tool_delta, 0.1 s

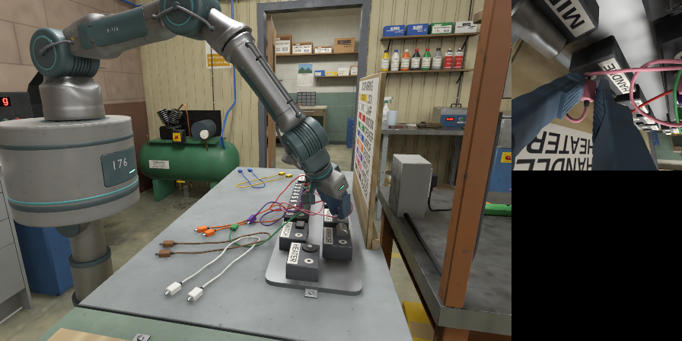R 208 306 751, 42 81 41, -54 -14 83, 16. Base. Camera 1237, 0 25 97, 100 2 0

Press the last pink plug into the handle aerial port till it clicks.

R507500510501500500484 B500500500
